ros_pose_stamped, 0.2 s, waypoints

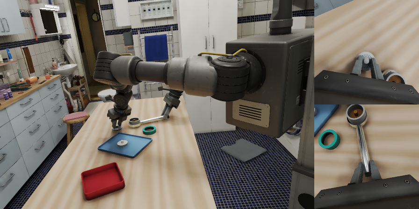R 611 40 18, 22 48 -85, 91 -41 0, 21. L 719 275 26, 53 1 -85, 2 -100 0, 23. Base. Camera -274 780 506, 74 -58 -34, -65 -76 -10
right_pose: {position: {x: 0.6106, y: 0.0400, z: 0.0183}, orientation: {x: -0.806, y: -0.523, z: -0.233, w: 0.149}}
right_gripper: {position: 0.0214}
left_pose: {position: {x: 0.7186, y: 0.2745, z: 0.0257}, orientation: {x: -0.961, y: -0.009, z: -0.276, w: 0.001}}
left_gripper: {position: 0.0235}
base: {forward: 0.0000, left: 0.0000, turn_left: 0.000}

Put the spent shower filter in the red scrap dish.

right_pose: {position: {x: 0.6105, y: 0.0396, z: 0.0181}, orientation: {x: -0.808, y: -0.519, z: -0.235, w: 0.152}}
right_gripper: {position: 0.0155}
left_pose: {position: {x: 0.7186, y: 0.2745, z: 0.0457}, orientation: {x: -0.961, y: -0.004, z: -0.277, w: 0.000}}
